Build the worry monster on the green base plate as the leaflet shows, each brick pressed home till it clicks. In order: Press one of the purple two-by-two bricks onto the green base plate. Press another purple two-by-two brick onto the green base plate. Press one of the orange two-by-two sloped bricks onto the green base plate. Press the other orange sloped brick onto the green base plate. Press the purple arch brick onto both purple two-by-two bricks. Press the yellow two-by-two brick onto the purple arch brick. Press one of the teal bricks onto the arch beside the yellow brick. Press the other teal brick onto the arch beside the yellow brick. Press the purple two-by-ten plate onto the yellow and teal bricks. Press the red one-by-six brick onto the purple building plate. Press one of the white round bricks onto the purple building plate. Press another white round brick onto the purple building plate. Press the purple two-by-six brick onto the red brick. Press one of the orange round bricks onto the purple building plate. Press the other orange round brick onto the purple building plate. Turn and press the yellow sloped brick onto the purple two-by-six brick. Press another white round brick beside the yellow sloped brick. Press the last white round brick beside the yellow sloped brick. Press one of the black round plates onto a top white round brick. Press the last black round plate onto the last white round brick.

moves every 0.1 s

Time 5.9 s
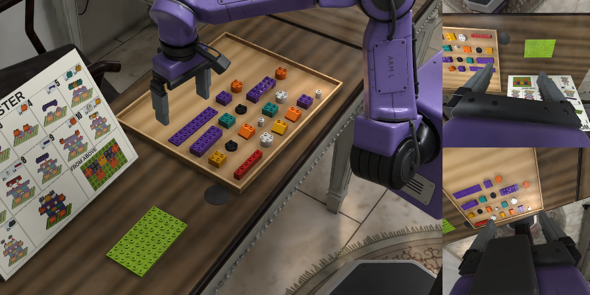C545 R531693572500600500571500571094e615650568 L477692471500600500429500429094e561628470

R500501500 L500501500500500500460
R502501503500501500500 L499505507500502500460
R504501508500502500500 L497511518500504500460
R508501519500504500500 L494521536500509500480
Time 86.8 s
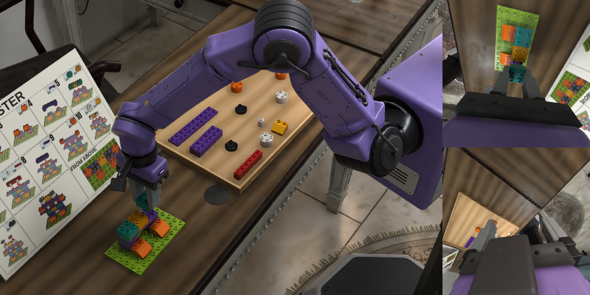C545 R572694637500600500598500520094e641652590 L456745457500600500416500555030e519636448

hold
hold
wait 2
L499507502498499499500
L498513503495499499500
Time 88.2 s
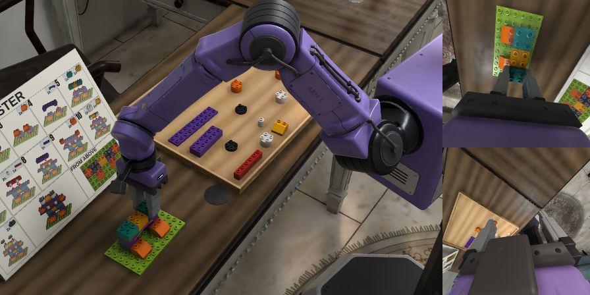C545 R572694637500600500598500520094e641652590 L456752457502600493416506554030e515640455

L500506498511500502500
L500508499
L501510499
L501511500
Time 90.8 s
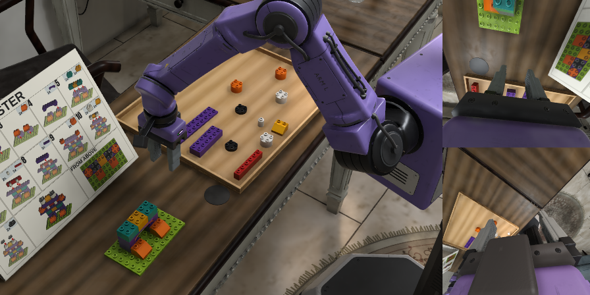C545 R572693637500600500598500520094e641652590 L465746489500600500418500557041e523635463

L523510578501503500500
L523511578501503500500
L523511577501503500500e509515542
L522511575501503500500e510518541
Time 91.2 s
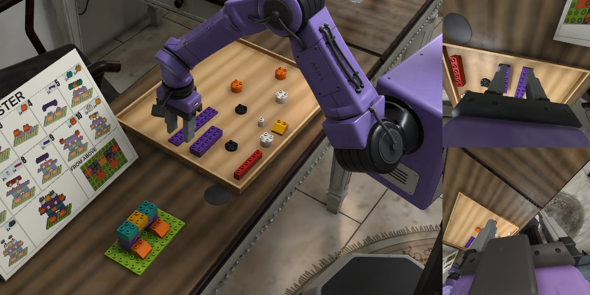C545 R572693637500600500598500520094e641652590 L473749515500600500420500560041e525640477

L520511569
L516513557501502500500
L512514542
L506514525
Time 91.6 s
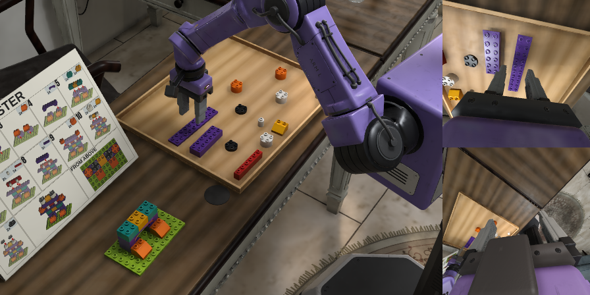C545 R572694637500600500598500520094e641652590 L478753533500600500421500562041e527646489

L503513512
L500511504
L500508500
hold
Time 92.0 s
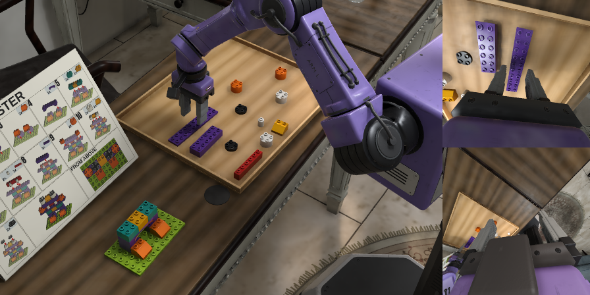C545 R572693637500600500598500520094e640652590 L478756535500600500421500562041e527649491

hold
hold
hold
L499510500
L499518500
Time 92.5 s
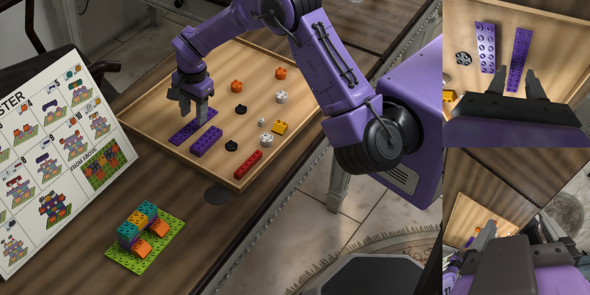C545 R572693637500600500598500520094e640652590 L478758535500600501421499562041e526649491

L499523500
L499520501
L499513501500501500500
L500507500500501500460
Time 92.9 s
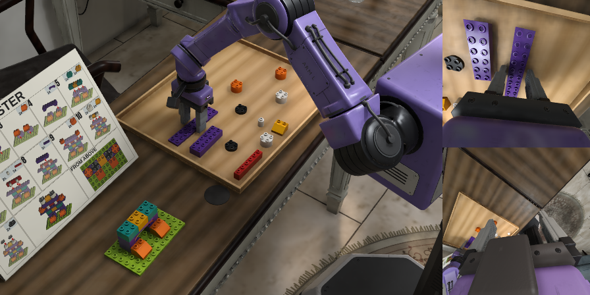C545 R572693637500600500598500520094e640652590 L478764535500600500422500562041e524653493

hold
hold
hold
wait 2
L500491500
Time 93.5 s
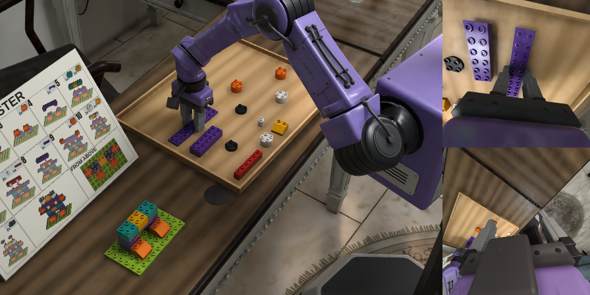C545 R572693637500600500598500520094e640652590 L478764535500600500422500562031e524653493

L500481498
L496469487500499500500
L492465471e508473477
L485468452
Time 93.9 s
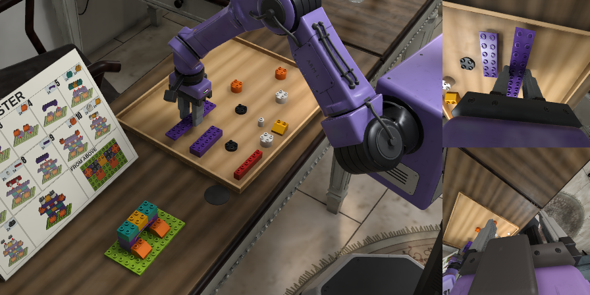C545 R572694637500600500598500520094e640653590 L476754530499600501421499562031e526647489

L480475438499498499500
L477482429
L477485426499497500500
L477487425500497500500
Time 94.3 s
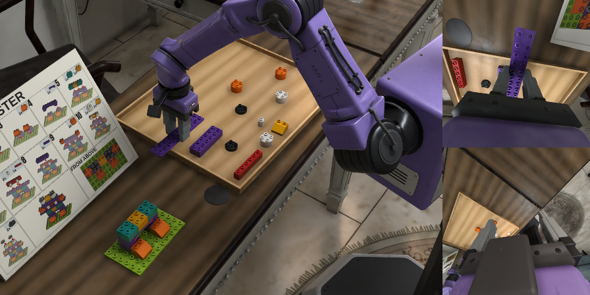C545 R572693637500600500598500520094e640653590 L469747507500600500420500560031e524639476

L477488425500497500500e496485459
L477491424499497500500
L476494424499497500500
L476496423499497500500
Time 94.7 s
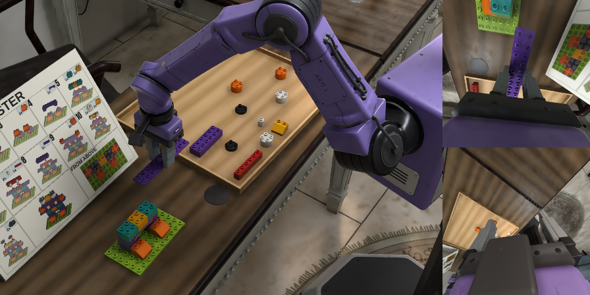C545 R572693637500600500598500520094e641652590 L463744486500600501418500558031e522635462

L476497424499497500500
L477497427
L479499432499498500500
L483502444
